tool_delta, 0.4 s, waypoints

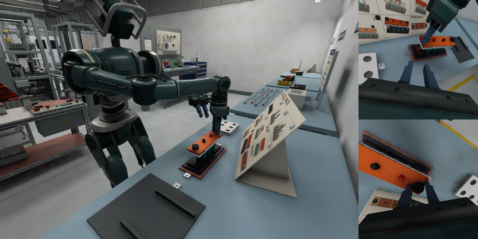R 166 326 664, 0 100 1, -5 -1 100, 32. L 130 305 801, 22 59 -77, -90 -19 -40, 28. Base. Camera 428, 0 38 92, 100 -1 0

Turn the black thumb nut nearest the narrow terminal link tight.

R500500500500500500482 L500500500 B500500500
